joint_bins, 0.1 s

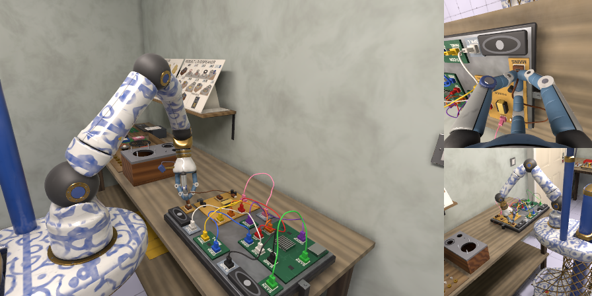R joints -3 37 30 109 -35 60 -1, 426 116 97, -12 -31 -94, 57 76 -32, 0, tips 0 -8 147, 7 3 147, -6 5 146. Torso joints 564. Base. Camera 17 -637 588, 57 75 -33, 80 -60 2

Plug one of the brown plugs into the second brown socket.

128 128 128 128 128 128 128 0 128 128 128 128 128 128 128 128 128 128 128 128 128
